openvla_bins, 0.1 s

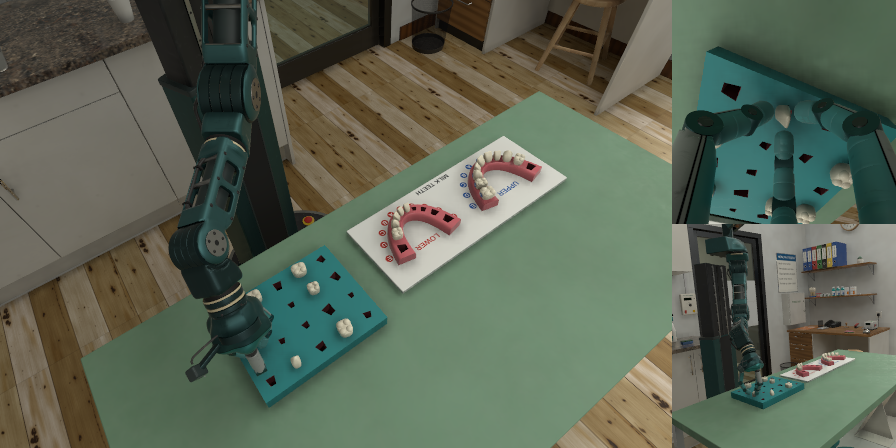R -143 222 761, 7 61 79, -48 -67 57, 22, tips 0 -19 153, 17 10 153, -17 10 153. Base. Camera 776, -7 -62 -78

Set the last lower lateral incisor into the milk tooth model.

128 129 130 128 128 128 38 128 128 128 128 128 128 128 128 128 128 128 128
